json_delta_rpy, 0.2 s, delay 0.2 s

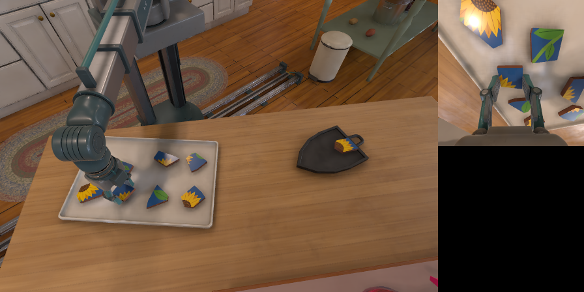R 635 -435 39, 0 0 -100, -47 88 0, 44. Camera 1006 -381 627, -45 35 -82, 62 78 -1

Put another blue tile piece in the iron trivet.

{"arm": {"position": {"x": 11.3, "y": 29.0, "z": 11.7}, "rotation": {"roll": 0.0, "pitch": 0.0, "yaw": -2.0}, "grip": 0.36}}
